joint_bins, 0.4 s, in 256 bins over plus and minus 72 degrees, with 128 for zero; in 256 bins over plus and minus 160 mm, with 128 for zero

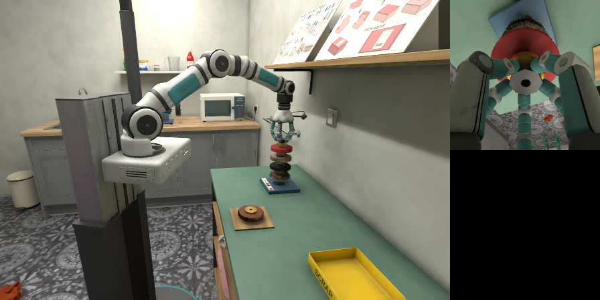R joints -44 50 60 0 70 -167, 563 480 1090, 0 0 -100, -86 -51 0, 35, tips 0 -25 146, 25 -9 146, 16 21 146, -16 20 147, -23 -8 146. Torso joints 784. Base. Camera 493 -767 1413, -17 94 -30, 98 18 0

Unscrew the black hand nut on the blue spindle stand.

128 128 128 128 128 170 62 128 124 128 132 126 128 130 131 129 124 132 129 124 126 129 128 128 128 128
